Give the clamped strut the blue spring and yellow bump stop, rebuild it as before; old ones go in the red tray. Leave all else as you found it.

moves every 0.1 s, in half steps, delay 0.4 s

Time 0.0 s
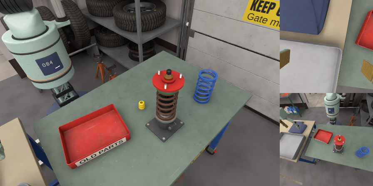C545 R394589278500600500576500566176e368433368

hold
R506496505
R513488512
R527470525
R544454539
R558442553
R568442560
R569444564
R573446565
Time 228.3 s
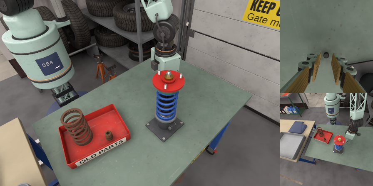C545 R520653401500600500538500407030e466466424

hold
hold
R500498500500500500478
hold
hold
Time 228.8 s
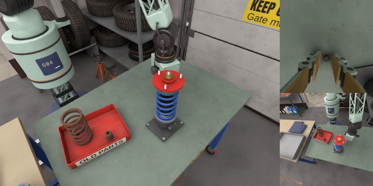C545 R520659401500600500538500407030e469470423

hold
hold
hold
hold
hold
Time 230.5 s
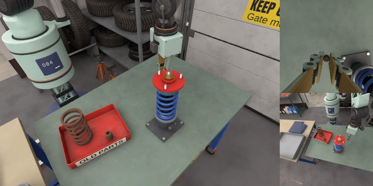C545 R520623399501600499538499408016e452445429

R500396468
R499400460
R498408447
R497416435
R499430419
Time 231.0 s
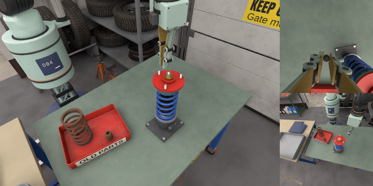C545 R520594393501600500538500408016e439431431

R498446407
R497466405
R496484413
R497510435
R501532460
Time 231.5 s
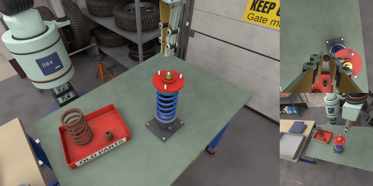C545 R519572375500600501538501407016e431427424

R500536482
R501526494
R500512500
hold
hold
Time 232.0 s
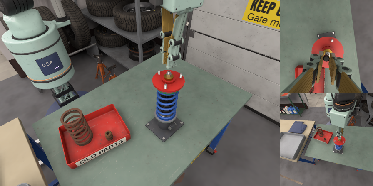C545 R519575360499600501538501407016e432433416

hold
R500508500
R502514500
R502518500
R500518500
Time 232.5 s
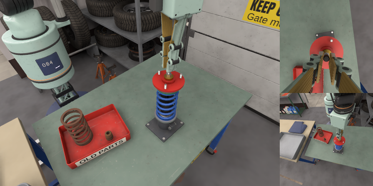C545 R519576360500600500538500407016e433433416

R500518500
R500516500
R500518500
R500522500
R500524500
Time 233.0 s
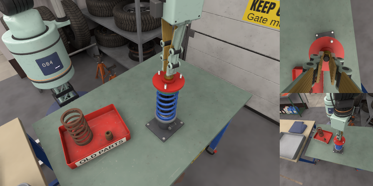C545 R519580360500600500538500407016e434435415

hold
hold
R500522500
R500524500
R500526500
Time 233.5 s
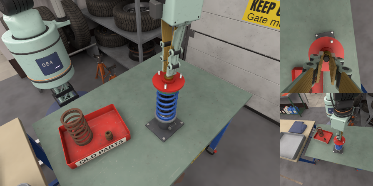C545 R519581360500600500538500407016e434435415

R500526500
R500524500
hold
hold
hold
